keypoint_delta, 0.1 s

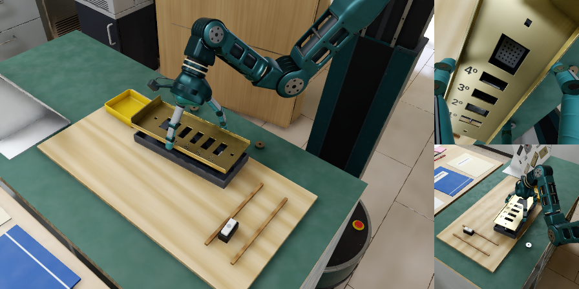R -39 658 735, 0 100 0, 55 0 84, 148, tips 0 -92 148, 70 40 153, -72 41 152. Base. Camera 1591, 3 70 71, 100 -4 0

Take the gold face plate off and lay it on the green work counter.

R498499496505500507495501492t501514505i494489503m504494502 B500500500
